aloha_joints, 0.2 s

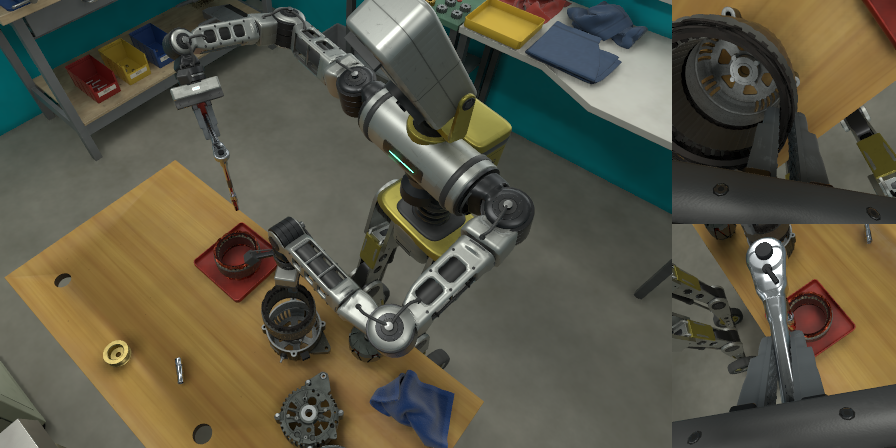R joints 77 94 -65 96 -49 91 -71, 357 -397 378, 12 64 -76, 98 -20 -1, 13. L joints 72 8 -87 94 -109 92 41, 376 -42 167, 2 1 -100, -71 -70 -2, 10. Torso joints 473. Base. Camera 612 449 1176, -34 -46 -82, -80 60 0
[1.251, 0.134, -1.523, 1.646, -1.903, 1.608, 0.708, 0.09, 1.346, 1.644, -1.132, 1.678, -0.849, 1.584, -1.246, 0.12, 0.473, 0.000, 0.000, 0.000]

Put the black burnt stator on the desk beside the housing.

[1.260, 0.151, -1.521, 1.671, -1.905, 1.627, 0.732, 0.00, 1.349, 1.615, -1.123, 1.670, -0.857, 1.592, -1.238, 0.00, 0.474, 0.000, 0.000, -0.005]
